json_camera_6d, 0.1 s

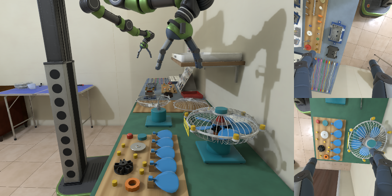R 113 -117 623, 3 97 25, 99 -5 9, 126, tips 0 -75 146, 12 74 147, -12 74 147. L -30 -456 1937, 3 97 25, -99 6 -9, 126, tips 0 75 145, 12 -74 147, -12 -74 147. Base. Camera 407, -3 -97 -25
{"right": {"position": [0.113, -0.117, 0.623], "rotation": [-0.104, -0.250, 0.963, 0.994, -0.055, 0.094], "gripper": 0.126, "thumb": [0.000, -0.075, 0.146], "index": [0.012, 0.074, 0.147], "middle": [-0.012, 0.074, 0.147]}, "left": {"position": [-0.030, -0.456, 1.937], "rotation": [0.105, 0.249, -0.963, -0.994, 0.056, -0.094], "gripper": 0.126, "thumb": [0.000, 0.075, 0.145], "index": [0.012, -0.074, 0.147], "middle": [-0.012, -0.074, 0.147]}, "base": [0.000, 0.000, 0.000]}

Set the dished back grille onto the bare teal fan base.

{"right": {"position": [0.112, -0.119, 0.625], "rotation": [-0.105, -0.249, 0.963, 0.994, -0.055, 0.094], "gripper": 0.126, "thumb": [0.000, -0.075, 0.146], "index": [0.012, 0.074, 0.147], "middle": [-0.012, 0.074, 0.147]}, "left": {"position": [-0.030, -0.455, 1.939], "rotation": [0.106, 0.247, -0.963, -0.994, 0.055, -0.095], "gripper": 0.126, "thumb": [0.000, 0.075, 0.145], "index": [0.012, -0.074, 0.147], "middle": [-0.012, -0.074, 0.147]}, "base": [0.000, -0.017, 0.000]}
